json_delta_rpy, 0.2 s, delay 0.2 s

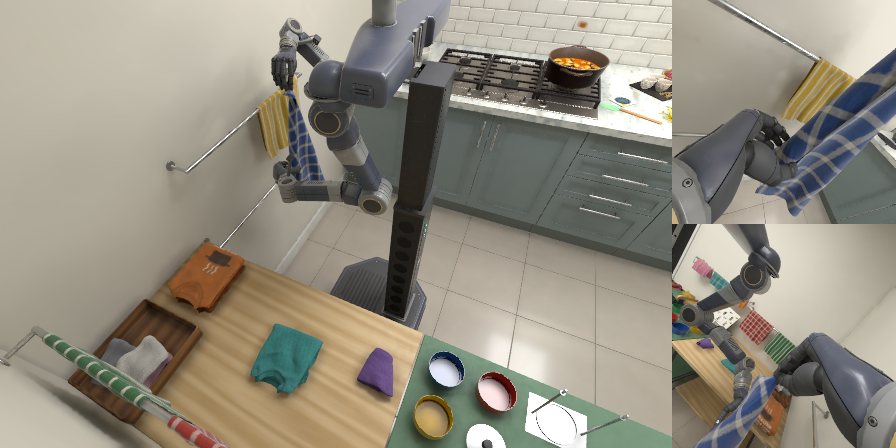R 382 -41 1343, -22 53 -82, -30 76 58, 0, tips 11 43 124, 21 47 124, 3 51 127, -13 47 122, -28 49 109. L 377 34 1049, 1 -90 -43, -100 -1 0, 35, tips 15 -22 124, 21 -72 125, 4 -71 125, -13 -72 122, -27 -74 109. Base. Camera -296 891 1899, 33 -57 -75, -89 -44 -6

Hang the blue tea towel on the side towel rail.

{"left": {"position": {"x": 2.1, "y": -0.7, "z": -0.8}, "grip": 0.20, "thumb": {"thumb_x": 0.1, "thumb_y": -2.9, "thumb_z": 0.0}, "index": {"index_x": 0.0, "index_y": 3.9, "index_z": 0.0}, "middle": {"middle_x": 0.0, "middle_y": 3.9, "middle_z": 0.0}, "ring": {"ring_x": 0.0, "ring_y": 4.2, "ring_z": 0.0}, "little": {"little_x": 0.0, "little_y": 3.9, "little_z": 0.0}}}
